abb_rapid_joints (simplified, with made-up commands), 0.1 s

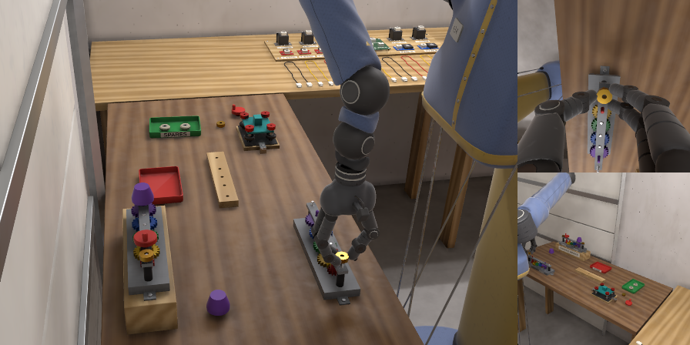R joints 113 -16 -121 107 -48 11 -150, 502 283 105, -1 1 -100, 100 1 -1, 18, tips 0 -22 177, 15 18 177, -15 17 177. Torso joints 795. Base. Camera 884 1310 915, -17 -85 -50, -98 18 2
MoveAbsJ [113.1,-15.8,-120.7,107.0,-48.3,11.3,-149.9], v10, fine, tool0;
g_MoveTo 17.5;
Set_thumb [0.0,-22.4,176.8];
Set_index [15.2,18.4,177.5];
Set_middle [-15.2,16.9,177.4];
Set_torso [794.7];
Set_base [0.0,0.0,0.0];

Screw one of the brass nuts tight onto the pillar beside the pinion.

MoveAbsJ [112.9,-15.9,-120.9,106.9,-48.3,11.0,-149.9], v20, fine, tool0;
g_MoveTo 2.0;
Set_thumb [0.0,-15.6,174.6];
Set_index [15.2,12.6,175.6];
Set_middle [-15.2,11.8,175.4];
